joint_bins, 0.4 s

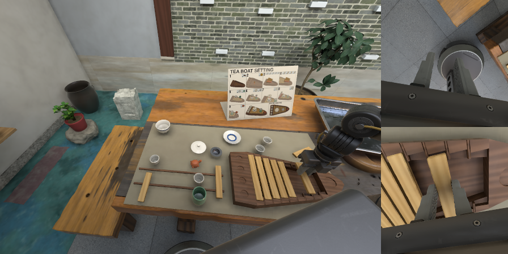R joints 101 98 -118 120 -75 -10 -45, 261 -563 82, 0 0 -100, -40 -92 0, 25. L joints 136 63 -132 125 -79 16 -20, 400 430 260, 0 0 -100, 24 -97 0, 32. Torso joints 744. Base. Head -19 46. Camera 127 -25 660, 65 -22 -72, -32 -95 0

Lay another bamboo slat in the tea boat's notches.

123 125 121 125 140 124 126 37 128 128 128 128 128 128 128 74 128 128 128 128 128 128
